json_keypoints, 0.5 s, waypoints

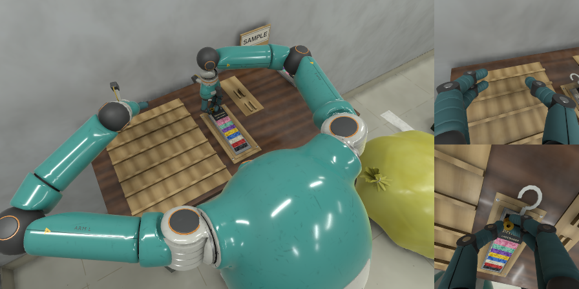R 499 -82 59, -1 0 -100, 37 -93 0, 7, tips 0 -12 145, 12 12 146, -12 12 146. L 558 193 185, 72 -23 -65, -30 -95 0, 63, tips 0 41 146, 12 -40 147, -12 -40 146. Base. Camera -96 240 811, 49 -28 -83, -53 -85 -3
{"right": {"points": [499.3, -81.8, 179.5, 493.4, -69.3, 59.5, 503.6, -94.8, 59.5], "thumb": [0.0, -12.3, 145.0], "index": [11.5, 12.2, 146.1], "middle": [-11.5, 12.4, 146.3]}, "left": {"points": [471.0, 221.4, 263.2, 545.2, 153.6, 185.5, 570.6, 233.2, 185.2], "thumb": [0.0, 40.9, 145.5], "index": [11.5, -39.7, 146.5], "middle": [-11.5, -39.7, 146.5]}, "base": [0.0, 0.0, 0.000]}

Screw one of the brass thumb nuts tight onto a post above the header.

{"right": {"points": [501.1, -82.1, 179.6, 507.6, -75.2, 59.6, 493.5, -89.4, 59.7], "thumb": [0.0, -4.0, 141.5], "index": [11.5, 6.5, 143.3], "middle": [-11.5, 5.4, 143.5]}, "left": {"points": [471.3, 220.8, 263.8, 545.1, 153.5, 185.3, 570.4, 233.2, 185.3], "thumb": [0.0, 41.1, 145.5]}, "base": [0.4, -0.3, 0.000]}
